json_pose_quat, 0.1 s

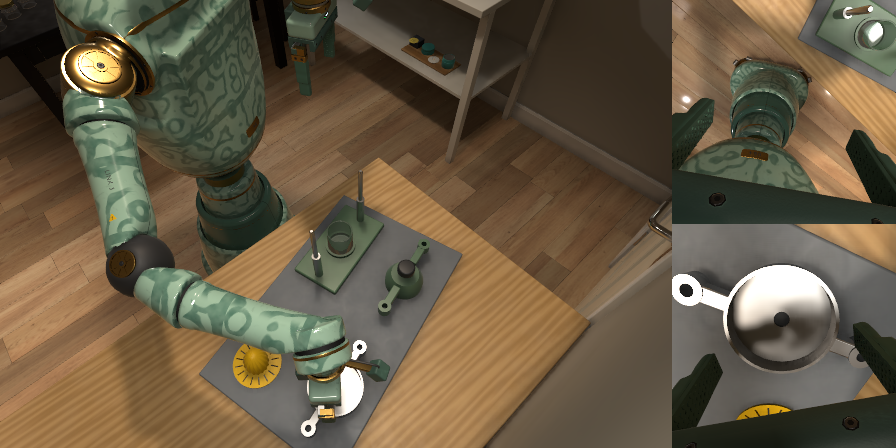R 527 -484 69, 0 0 -100, 37 -93 0, 109. L 348 -20 350, 0 0 -100, 0 -100 0, 110. Base. Camera 633 -632 826, -23 51 -83, 94 34 -5
{"right": {"position": [0.527, -0.484, 0.069], "rotation": [0.000, 0.982, 0.190, -0.002], "gripper": 0.109}, "left": {"position": [0.348, -0.020, 0.350], "rotation": [0.000, -1.000, 0.000, 0.000], "gripper": 0.110}, "base": [0.000, 0.000, 0.000]}

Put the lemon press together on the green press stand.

{"right": {"position": [0.535, -0.481, 0.055], "rotation": [0.001, 0.982, 0.190, -0.002]}, "left": {"position": [0.348, -0.020, 0.349]}}
